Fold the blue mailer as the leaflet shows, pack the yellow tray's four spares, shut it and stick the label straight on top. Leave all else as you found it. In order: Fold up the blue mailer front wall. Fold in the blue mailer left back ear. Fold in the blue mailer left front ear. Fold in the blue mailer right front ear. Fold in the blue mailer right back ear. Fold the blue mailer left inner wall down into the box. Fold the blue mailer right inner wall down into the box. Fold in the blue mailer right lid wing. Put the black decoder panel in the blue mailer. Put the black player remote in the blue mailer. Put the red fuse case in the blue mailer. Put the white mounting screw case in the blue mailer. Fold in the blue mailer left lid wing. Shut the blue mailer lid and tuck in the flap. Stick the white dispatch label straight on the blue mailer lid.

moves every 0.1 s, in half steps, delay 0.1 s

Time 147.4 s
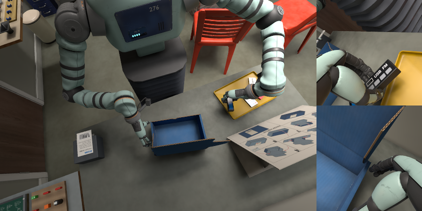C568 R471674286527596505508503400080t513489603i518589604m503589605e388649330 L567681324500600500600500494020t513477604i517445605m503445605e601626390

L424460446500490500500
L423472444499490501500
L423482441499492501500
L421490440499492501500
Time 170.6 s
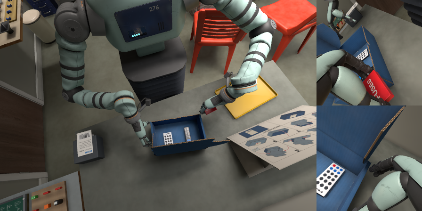C568 R471674286527596505508503400080t513489603i518589604m503589605e388649330 L537672311501600500594499534052t513498605i517430608m503437606e595634380

L404496468500514500500e446526425
L404496468500514500500t497489500i500498499
L404498468499514501500
L410504471499514501500
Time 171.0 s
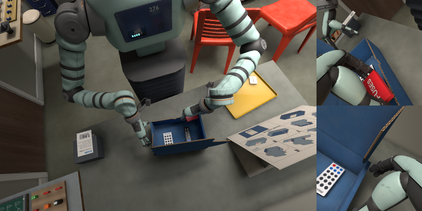C568 R471674286527596505508503400080t513489603i518589604m503589605e388649330 L516672303501600500597499524051t512498605i517431608m503437606e583639362

L420514475497512500500
L439534481497510500500
L462556487499506501500t500489501i500496499e451528495
L482570496e460534514
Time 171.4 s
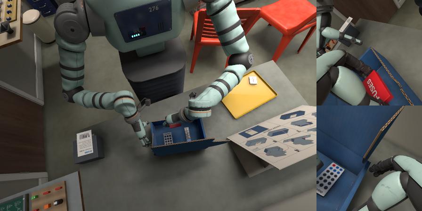C568 R471674286527596505508503400080t513489603i518589604m503589605e388649330 L498677297501600500599499514051t511498605i517432609m503437606e570641351

L496574501e472530522
L503564503e479524518
L503548503
L501530501
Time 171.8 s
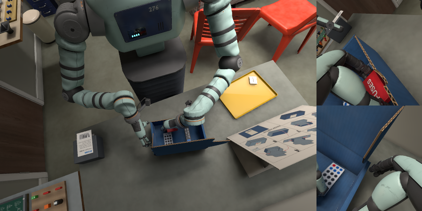C568 R471674286527596505508503400080t513489603i518589604m503589605e388649330 L496693296500600500599500513051t512498605i517432609m503437606e563648355

L501516501t500492500i500497499m500507498
L501508501t500497500i500499500m500502500
Lt500499500m500499501
Lt500500501i500498500m500498501
